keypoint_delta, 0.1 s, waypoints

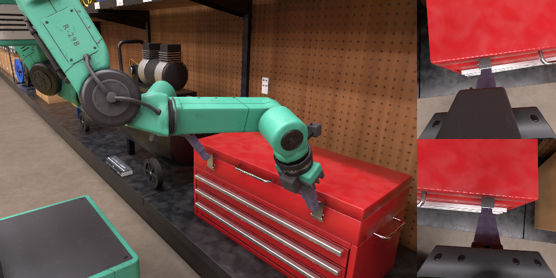R 225 359 626, 42 84 35, 64 0 -77, 0. L -11 358 908, 51 83 22, 57 -13 -81, 0. Camera 613, 0 32 95, 100 0 0

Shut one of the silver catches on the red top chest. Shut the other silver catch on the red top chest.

R477477482478499526523499471 L477477481520494474482504528
